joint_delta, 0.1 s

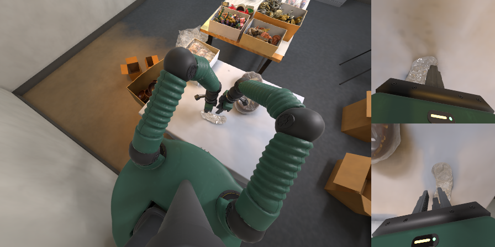R joints -6 52 26 83 -12 48 -79, 513 50 63, -8 18 -98, -94 -35 1, 29. L joints 1 45 14 104 -19 32 -44, 490 118 15, 0 0 -100, 93 36 0, 0. Torso joints 576. Camera 80 30 787, 31 19 -93, 53 -85 0

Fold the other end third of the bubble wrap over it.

R504496501499501506497505 L501496500503500501500502
